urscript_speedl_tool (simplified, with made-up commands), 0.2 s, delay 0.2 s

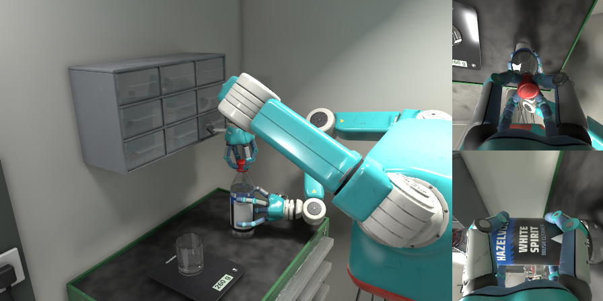R 41 541 1003, -97 0 23, -16 73 -66, 92, tips 0 -47 125, 45 0 124, 0 59 127, -57 0 125. L 37 399 996, 7 99 9, -40 -5 92, 27, tips 0 20 122, 20 0 121, 0 -20 121, -21 0 122. Camera 639, -1 34 94, 100 2 0

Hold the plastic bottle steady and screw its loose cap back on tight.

right: speedl(in_tool([0.000, 0.000, 0.000, 0.00, 0.00, 0.00]), a=5)
right: rq_move(98)
right: set_thumb([0.000, 0.000, 0.000])
right: set_index([0.000, 0.000, 0.000])
right: set_middle([0.000, 0.000, 0.000])
right: set_ring([0.000, 0.000, 0.000])
left: speedl(in_tool([0.000, 0.000, 0.000, 0.00, 0.00, 0.00]), a=5)
left: rq_move(230)
left: set_thumb([0.000, 0.000, 0.000])
left: set_index([0.000, 0.000, 0.000])
left: set_middle([0.000, 0.000, 0.000])
left: set_ring([0.000, 0.000, 0.000])
